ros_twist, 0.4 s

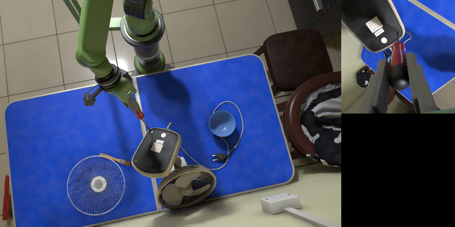R 348 -20 385, 38 30 -88, -53 -70 -47, 24. Camera 525 87 1193, -19 1 -98, 4 100 0

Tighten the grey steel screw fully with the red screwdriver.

twist: {linear: {x: 0.002, y: 0.001, z: 0.002}, angular: {x: -0.82, y: -0.58, z: 1.81}}
gripper: {position: 0.000}
